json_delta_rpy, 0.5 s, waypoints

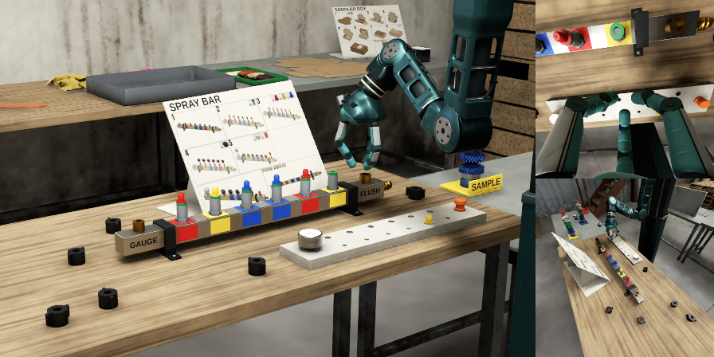R 381 -95 149, 0 0 -100, -81 -59 0, 23, tips 0 -20 153, 17 10 152, -17 10 152. Base. Camera -575 1468 647, 59 -76 -28, -79 -62 0

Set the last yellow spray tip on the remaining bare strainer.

{"arm": {"position": {"x": -99.3, "y": -37.6, "z": -56.9}, "rotation": {"roll": -0.2, "pitch": 0.2, "yaw": -8.1}, "index": {"index_x": 0.2, "index_y": -0.2, "index_z": 0.0}, "middle": {"middle_x": 0.0, "middle_y": -0.3, "middle_z": 0.0}}, "base": {"forward": 0.1, "left": 0.0, "turn_left": 0.0}}
